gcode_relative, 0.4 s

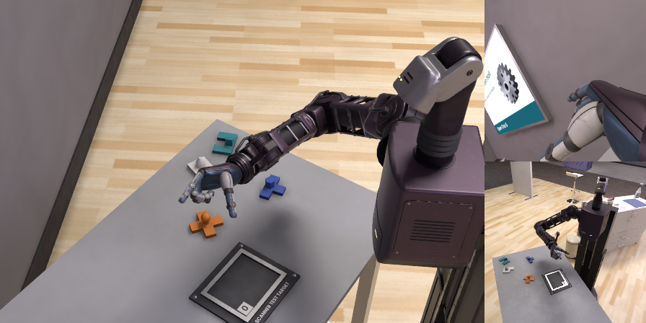R 437 1 365, 1 99 -12, 94 3 34, 61, tips 13 -11 103, 13 89 104, 5 37 63, -8 33 56, -18 33 50. Base. Camera 280 820 1282, 8 -72 -69, -99 -10 -1

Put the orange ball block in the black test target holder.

G91 G1 X69.5 Y-145.0 Z-82.4 A-22.1 B7.6 C-27.7 S60.5
